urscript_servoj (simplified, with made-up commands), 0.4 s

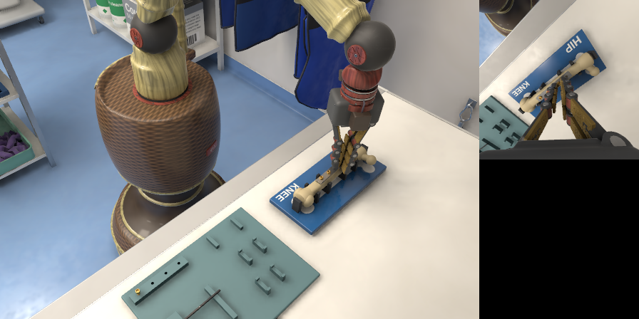R joints 15 18 21 77 0 63 40, 643 -167 77, 0 0 -100, 82 58 0, 6. Torso joints 46. Base. Camera 757 -825 730, -34 61 -72, 88 48 0
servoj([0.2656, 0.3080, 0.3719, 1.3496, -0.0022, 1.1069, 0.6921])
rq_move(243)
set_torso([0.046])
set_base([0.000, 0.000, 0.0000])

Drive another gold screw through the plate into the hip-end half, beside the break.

servoj([0.2649, 0.3239, 0.3345, 1.3793, -0.0022, 1.0989, 0.6941])
rq_move(214)
